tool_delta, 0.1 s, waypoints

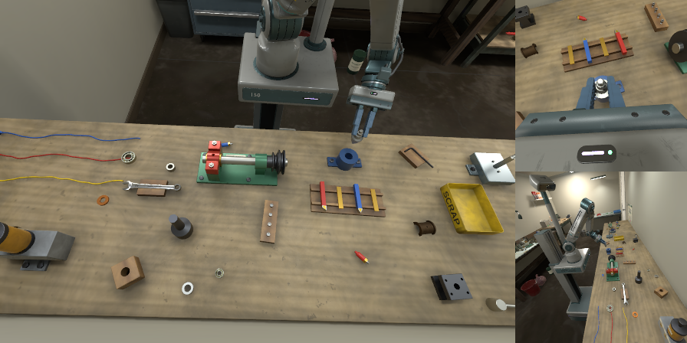R 319 529 424, -17 64 -75, -97 1 23, 19. Camera 658, 3 88 48, 100 -4 0

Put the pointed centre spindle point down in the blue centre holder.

R483494498501504499481
